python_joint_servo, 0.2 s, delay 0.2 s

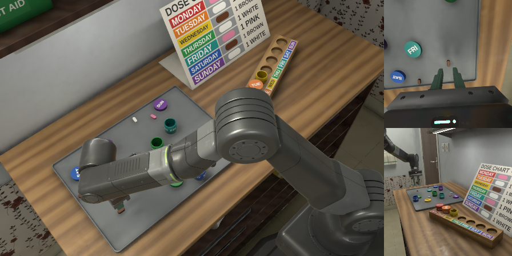R joints -48 51 65 0 64 -38, 514 407 914, 0 0 -100, -100 6 0, 23. Torso joints 451. Base. Camera 45 540 1856, 44 -39 -81, -68 -74 -2
arm.servo_j([-0.839, 0.890, 1.133, -0.003, 1.118, -0.668])
arm.gripper.move(0.023)
torso.move(0.451)
base.move(0.000, 0.000, 0.000)

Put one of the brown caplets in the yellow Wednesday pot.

arm.servo_j([-0.835, 0.942, 1.170, 0.005, 1.025, -0.658])
